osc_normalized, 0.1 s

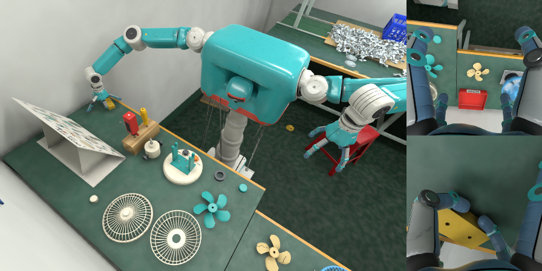R 379 -679 5, 0 -1 -100, -31 -95 1, 19, tips 0 -16 111, 95 0 110, 0 16 111, -96 0 109. L 262 397 367, -1 0 -100, -79 61 0, 124, tips 0 69 123, 69 0 124, 0 -69 124, -69 0 124. Base. Camera 833 256 901, -55 -31 -78, -57 82 8

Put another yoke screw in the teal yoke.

[-0.015, 0.004, 0.002, 0.000, 0.000, 0.000, 0.69, 0.000, 0.000, 0.000, 0.000, 0.000, 0.000, 0.000, 0.000, 0.000, 0.000, 0.000, 0.000, 0.000, 0.000, 0.000, 0.000, 0.000, 0.000, -0.98, 0.000, 0.000, 0.000, 0.000, 0.000, 0.000, 0.000, 0.000, 0.000, 0.000, 0.000, 0.000, 0.000, 0.000, 0.000]
